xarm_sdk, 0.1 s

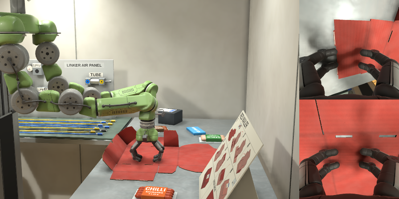R 582 -72 1, 1 0 -100, -100 2 -1, 48, tips 18 -32 131, 18 32 130, -18 32 130, -18 -32 131. L 559 270 10, -1 -32 -95, -3 -95 32, 50, tips 18 31 130, 18 -34 131, -18 -35 131, -18 31 131. Base. Camera 702 -1568 531, -7 98 -17, 100 7 -1
right.set_servo_cartesian([582.2, -71.5, 0.6, -179.6, 0.1, -91.1])
right.set_gripper_position(321)
right.move_thumb(18.1, -31.5, 130.9)
right.move_index(18.4, 32.1, 130.3)
right.move_middle(-18.4, 31.6, 130.3)
right.move_ring(-18.4, -31.9, 130.5)
left.set_servo_cartesian([558.9, 269.9, 9.7, 161.1, 0.0, -1.6])
left.set_gripper_position(334)
left.move_thumb(18.4, 31.3, 130.4)
left.move_index(18.4, -34.3, 131.0)
left.move_middle(-18.4, -34.6, 130.9)
left.move_ring(-18.4, 31.1, 130.6)
base.move(0.0, 0.0, 0.0)

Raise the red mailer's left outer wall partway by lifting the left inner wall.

right.set_servo_cartesian([578.7, -72.2, -21.2, -179.9, -0.1, -90.8])
right.set_gripper_position(300)
right.move_thumb(19.1, -31.5, 131.9)
right.move_index(18.4, 28.3, 134.2)
right.move_middle(-18.4, 39.9, 135.4)
right.move_ring(-18.4, -34.0, 131.7)
left.set_servo_cartesian([560.4, 267.1, 8.4, 158.6, 0.3, -1.7])
left.set_gripper_position(233)
left.move_thumb(18.4, 31.4, 130.4)
left.move_index(18.4, -29.3, 130.1)
left.move_middle(-18.4, -29.1, 129.9)
base.move(0.1, -0.1, 0.0)
